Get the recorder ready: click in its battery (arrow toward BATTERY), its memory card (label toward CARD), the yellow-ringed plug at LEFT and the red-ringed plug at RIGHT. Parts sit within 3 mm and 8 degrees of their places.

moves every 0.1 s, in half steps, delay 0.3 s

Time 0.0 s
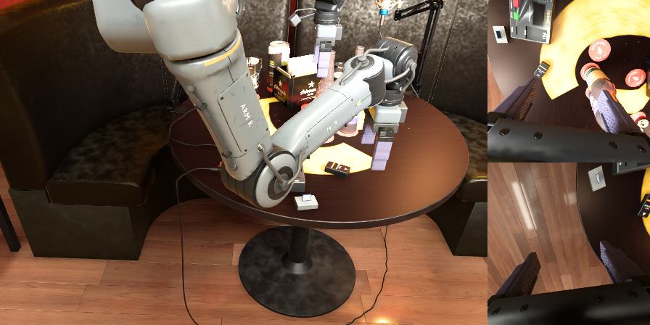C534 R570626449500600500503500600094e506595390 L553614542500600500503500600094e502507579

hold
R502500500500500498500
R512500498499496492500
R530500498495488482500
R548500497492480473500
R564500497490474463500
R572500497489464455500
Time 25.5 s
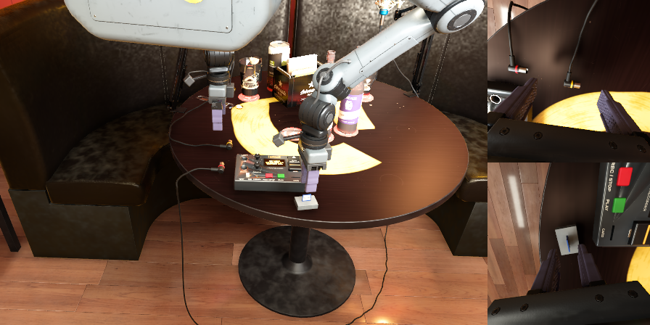C534 R543670477500600500484500599030e601550471 L480660546500600500505500600094e420548537

hold
hold
R497508499500500500484
R497518499
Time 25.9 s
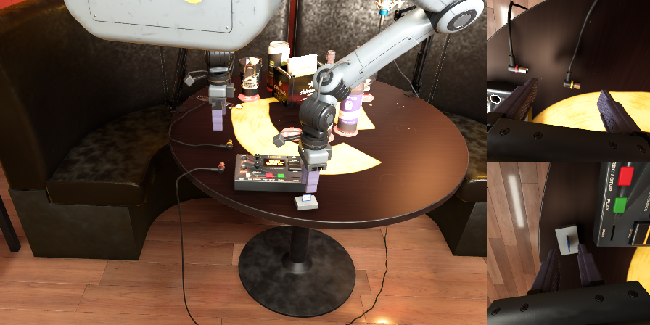C534 R543670477500600500484500599030e601550471 L480660546500600500505500600094e420548537

R497526499
R499528498
R499522498
R500514500
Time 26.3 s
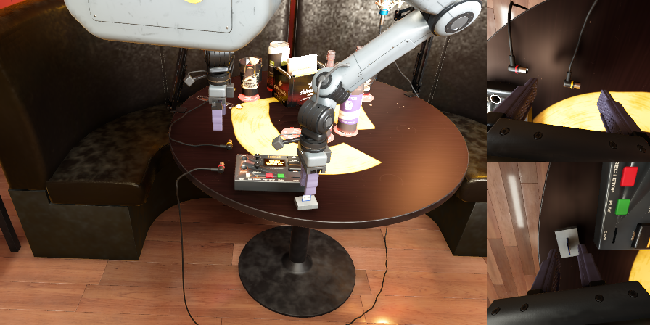C534 R543673477500600500484500599030e600551472 L480660546500600500505500600094e420548537

R500508500
hold
hold
R500498500500502500486
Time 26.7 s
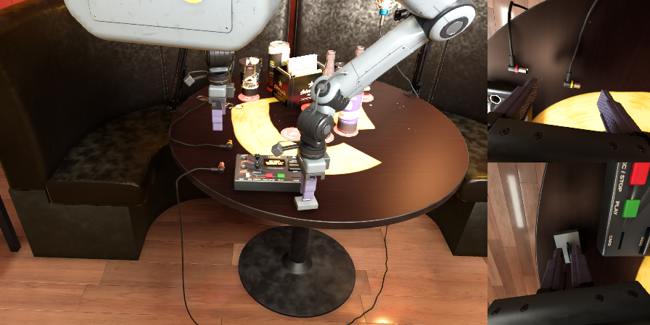C534 R543677477500600500484500599014e598554472 L480660546500600500505500600094e420548537

hold
hold
hold
hold
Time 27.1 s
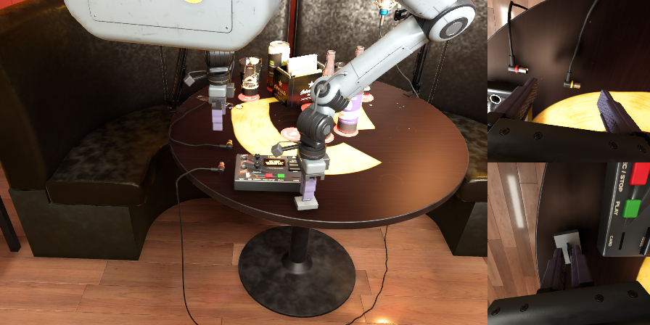C534 R543677477500600500485500599014e598554472 L480660546500600500505500600094e420548537

hold
hold
R500494500
R500484500
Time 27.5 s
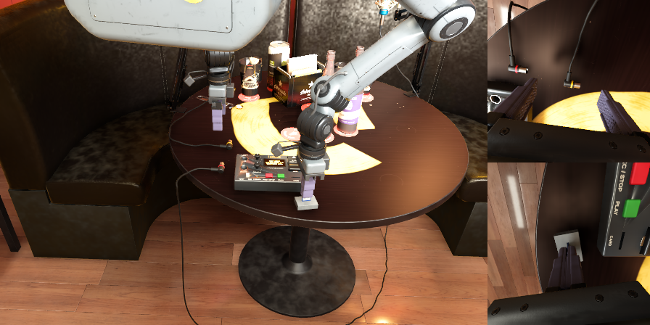C534 R543677477500600500485500599001e598554472 L480660546500600500505500600094e420548537

R501470502500502500500
R501460502500506500500
R500460506500524500500
R498470507499544498500
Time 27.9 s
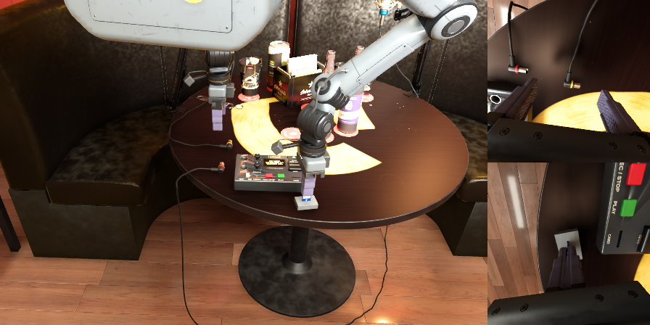C534 R543675477500600500485500599001e599553472 L480660546500600500505500600094e420548537

R496482512499566498500
R497492516499584496500
R497496516499592496500
R495498516499594496500
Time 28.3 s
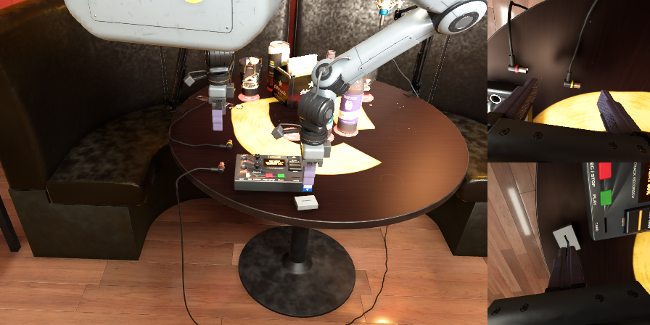C534 R542667478501600500510500600001e602550470 L480660546500600500505500600094e420548537

R495498516497596497500
R493498517497596497500e493514498
R495498516497594497500e495512498
R496498518497594499500e497512491
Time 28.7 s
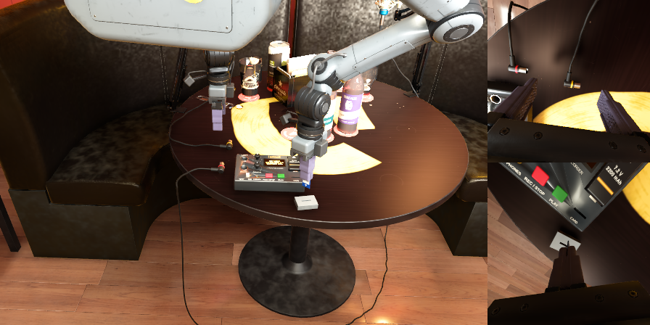C534 R542666482502600497572500569001e601554467 L480660546500600500505500600094e420548537

R495498516497596499500e500512487
R495498516497596499500
R493498517496594501500
R493498517496594501500
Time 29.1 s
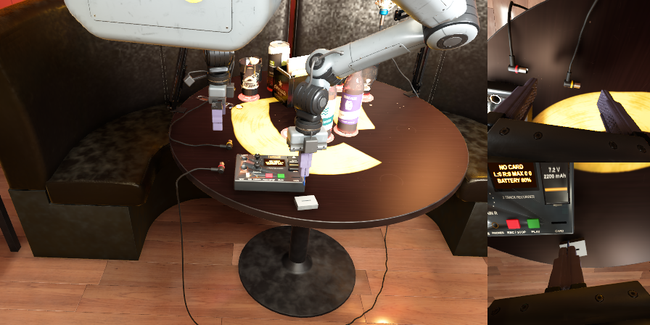C534 R540665486500600494600500503001e600557466 L480660546500600500505500600094e420548537

R494496519499594503500
R492496520499594503500
R494498519497594503500
R494500519499590503500e504508482
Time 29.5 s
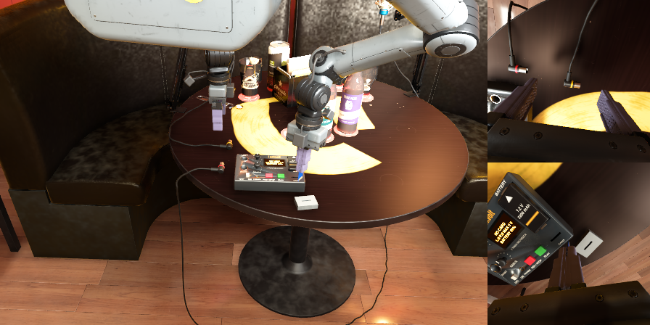C534 R539665489494600493577500436001e600560462 L480660546500600500505500600094e420548537

R496506514499574503500e501506485
R496510512501554502500e500508487
R496510508501532502500
R499510503500514500500
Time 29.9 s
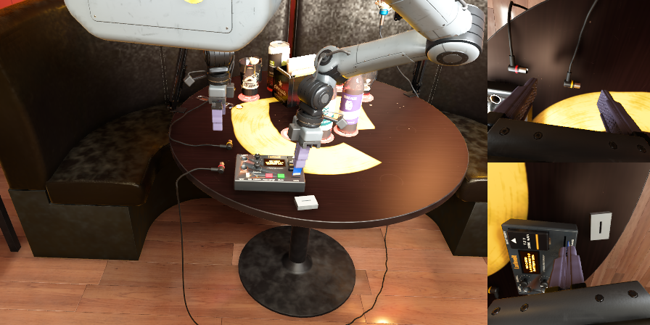C534 R538665493489599498518500402001e601562458 L480660546500600500505500600094e420548537

R501506502500504500500
hold
hold
R501498497502500499500
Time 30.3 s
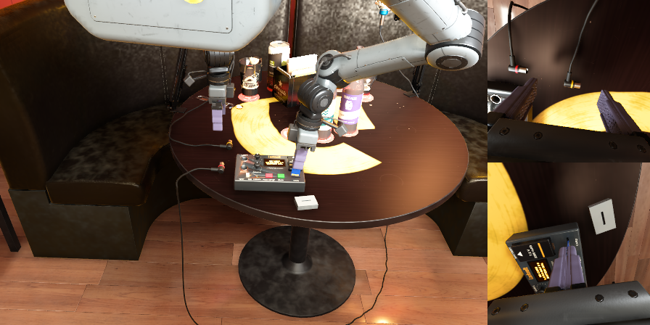C534 R537667495488599500497500400001e600564456 L480660546500600500505500600094e420548537

hold
R502504499503500501500
R504508501
R506508498
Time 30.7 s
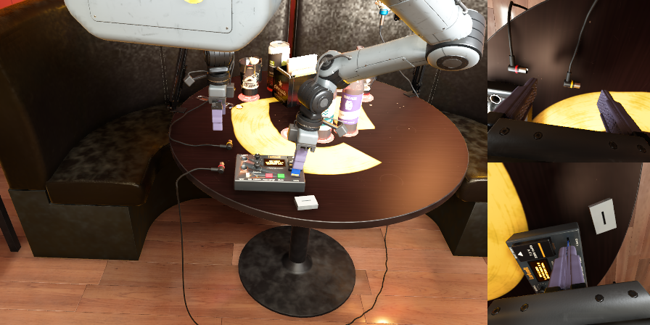C534 R537667495488599501497501400001e600564455 L480660546500600500505500600094e420548537

R504508501499500498500
R500508500499500490500
R496506499500500483500
R496502501500500487500
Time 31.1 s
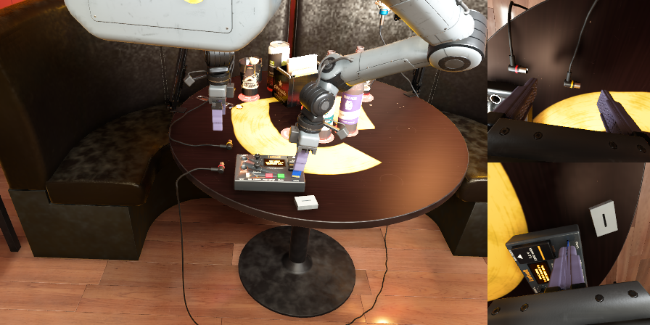C534 R538668495488599502497502400001e601564454 L480660546500600500505500600094e420548537

R498500501
hold
hold
R498506501501500496500
